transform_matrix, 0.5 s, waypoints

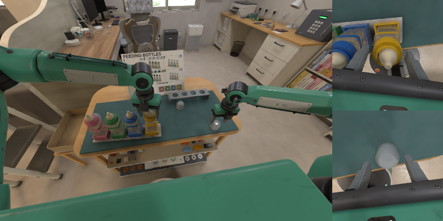R 433 -352 776, 1 0 -100, -6 -100 0, 67. L 463 15 868, 0 -1 -100, -31 -95 1, 71. Base. Camera 131 -13 1285, 64 -10 -76, -15 -99 0
right matrix: 0.998 -0.059 0.011 0.433 -0.059 -0.998 0.001 -0.352 0.011 -0.002 -1.000 0.776; gripper: 0.067
left matrix: 0.949 -0.314 -0.004 0.463 -0.314 -0.949 -0.005 0.015 -0.002 0.006 -1.000 0.868; gripper: 0.071
base: 0.000 0.000 0.000

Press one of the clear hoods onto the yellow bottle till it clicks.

right matrix: 0.998 -0.060 0.012 0.433 -0.060 -0.998 0.001 -0.352 0.012 -0.002 -1.000 0.736
left matrix: 0.949 -0.315 0.000 0.463 -0.315 -0.949 0.002 0.016 0.000 -0.002 -1.000 0.928
